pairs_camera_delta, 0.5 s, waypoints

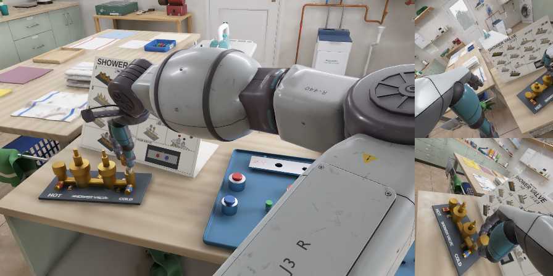R -204 46 780, 1 86 51, -46 -45 76, 21, tips 21 37 153, 34 78 155, 8 78 154. L -561 -127 677, 1 86 51, -22 50 -84, 119, tips 21 14 152, 30 -130 154, 6 -130 154. Camera 547, -1 -86 -51

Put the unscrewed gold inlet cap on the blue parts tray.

R: position x=+190 y=+29 z=-44 rotation rx=+0.1 ry=+19.8 rz=+11.4 grip=-15 thumb thumb_x=+3 thumb_y=+26 thumb_z=-9 index index_x=-3 index_y=-15 index_z=-5 middle middle_x=+0 middle_y=-11 middle_z=-5 | L: position x=+0 y=+0 z=+0
